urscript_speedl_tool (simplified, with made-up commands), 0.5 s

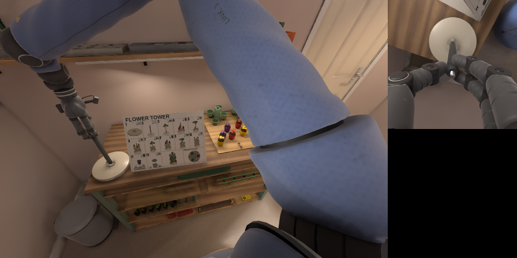R -463 395 457, 0 100 0, 50 0 -87, 6, tips 0 -19 176, 15 8 177, -15 11 179. Base. Head -25 39. Camera 648, 0 63 77, 100 0 0

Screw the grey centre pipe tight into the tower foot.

speedl(in_tool([0.005, 0.003, 0.001, 0.02, -0.01, 1.93]), a=5)
rq_move(255)
set_thumb([0.000, 0.000, 0.000])
set_index([0.000, 0.000, 0.000])
set_middle([0.000, 0.000, 0.000])
set_base([0.000, 0.000, 0.000])
set_head([0.00, 0.00])
